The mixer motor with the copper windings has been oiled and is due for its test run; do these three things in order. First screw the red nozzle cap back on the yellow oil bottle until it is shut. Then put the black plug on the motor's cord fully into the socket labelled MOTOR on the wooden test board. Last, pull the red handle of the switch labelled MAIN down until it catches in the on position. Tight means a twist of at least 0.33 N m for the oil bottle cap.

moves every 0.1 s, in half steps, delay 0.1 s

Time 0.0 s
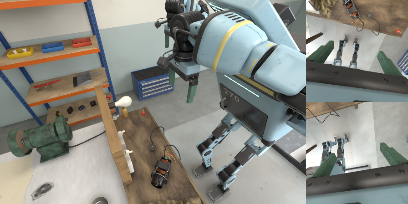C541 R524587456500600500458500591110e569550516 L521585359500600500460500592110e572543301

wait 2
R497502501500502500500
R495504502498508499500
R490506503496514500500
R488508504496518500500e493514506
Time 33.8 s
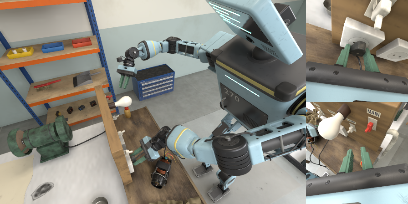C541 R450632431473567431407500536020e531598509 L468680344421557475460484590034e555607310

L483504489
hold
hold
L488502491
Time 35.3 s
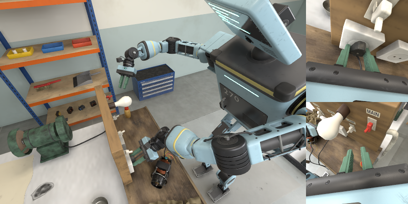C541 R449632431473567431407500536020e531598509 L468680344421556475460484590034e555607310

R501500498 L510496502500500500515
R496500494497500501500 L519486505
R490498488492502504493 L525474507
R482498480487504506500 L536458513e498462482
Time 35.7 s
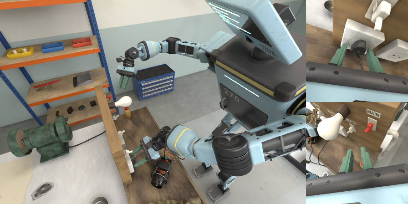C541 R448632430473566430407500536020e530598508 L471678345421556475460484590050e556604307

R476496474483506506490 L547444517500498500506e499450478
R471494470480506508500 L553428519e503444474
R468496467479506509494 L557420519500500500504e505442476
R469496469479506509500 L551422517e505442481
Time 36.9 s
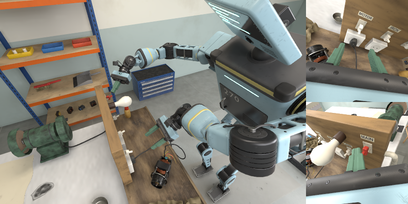C541 R437630419460543419410500544000e526605503 L490650351421556475460484590060e557584300

R496500499497500501500
R495504496495502502500
R492508493492504504500e499502497
R490508492492504504500
R491510495492504504500
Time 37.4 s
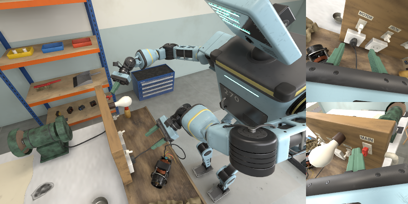C541 R436631418458538418411500546000e526606502 L490650351421556475460484590060e557584300

R492514497494502504500
R496512499497502503500
R499512497
R501512498
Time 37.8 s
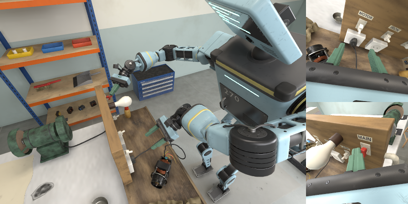C541 R435633418456535417412500547000e526608502 L490650351421556475460484590060e557584300

R500512500
R500512500
R500510500
R500508500
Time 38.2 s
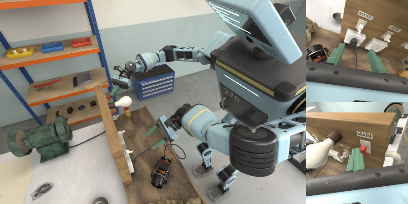C541 R435636417456534417412500547000e526609502 L490650351421556475460484590060e557584300

hold
hold
hold
hold
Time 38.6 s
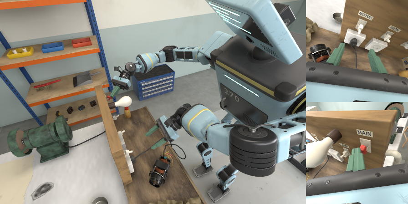C541 R435637417456534417412500547000e526610502 L490650351421556475460484590060e557584300

R506500502
R512498507
R524492511
R537486516500500500533
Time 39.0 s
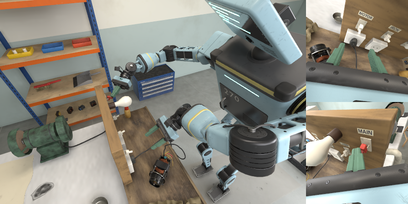C541 R436637418456535417412500547000e527609503 L490650351421556475460484590060e557584300

R553480524
R565474531500500500540
R566472529500498500540
R559474526500498500540
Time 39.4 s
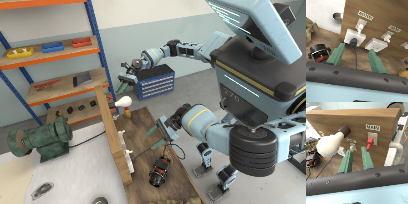C541 R447633423455535418412500548030e535601511 L490650351421556475460484590060e557584300

R544482519
R529490513
R513494505
hold
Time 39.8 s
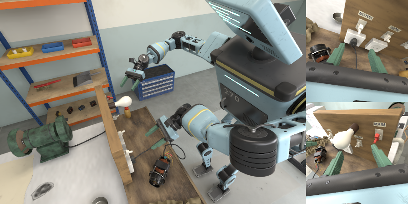C541 R457628427456535417412500547070e542591517 L490650351421556475460484590060e557584300

hold
hold
R500500500
hold
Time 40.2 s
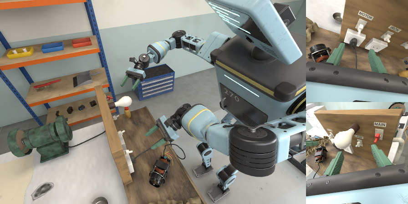C541 R458628427456535417412500547070e543591517 L490650351421556475460484590060e557584300

hold
hold
hold
hold
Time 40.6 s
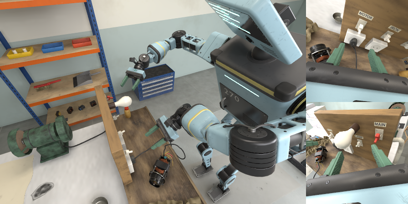C541 R458628427456535417412500547070e543591517 L490650351421556475460484590060e557584300

hold
hold
hold
hold
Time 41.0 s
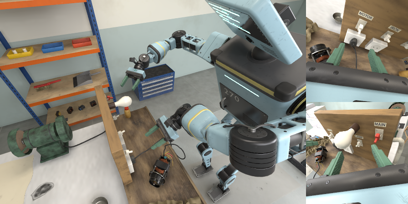C541 R458628427456535417412500547070e543591517 L490650351421556475460484590060e557584300

hold
hold
hold
hold
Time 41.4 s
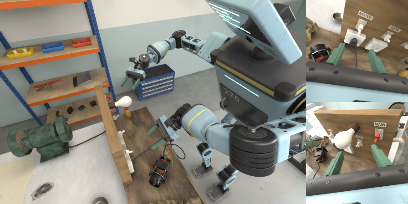C541 R458628427456535417412500547070e543591517 L490650351421556475460484590060e557584300

hold
hold
hold
hold
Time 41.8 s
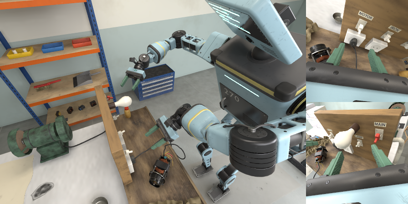C541 R458628427456535417412500547070e543591517 L490650351421556475460484590060e557584300

hold
hold
hold
hold
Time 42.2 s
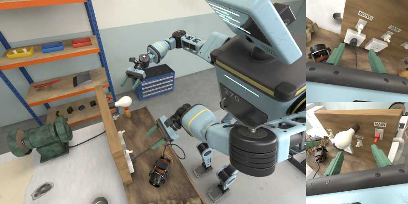C541 R458628427456535417412500547070e543591517 L490650351421556475460484590060e557584300

hold
hold
hold
hold
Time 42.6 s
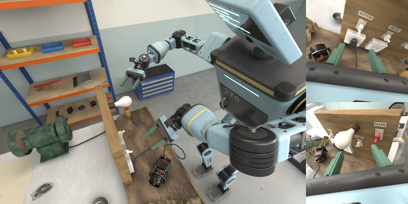C541 R458628427456535417412500547070e543591517 L490650351421556475460484590060e557584300

hold
hold
hold
hold
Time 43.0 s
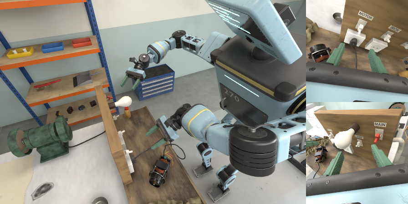C541 R458628427456535417412500547070e543591517 L490650351421556475460484590060e557584300

hold
hold
hold
hold
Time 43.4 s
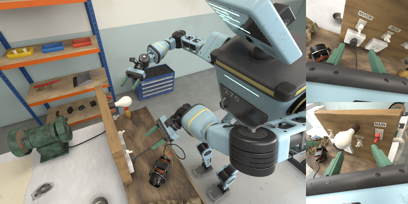C541 R458628427456535417412500547070e543591517 L490650351421556475460484590060e557584300

hold
hold
hold
hold
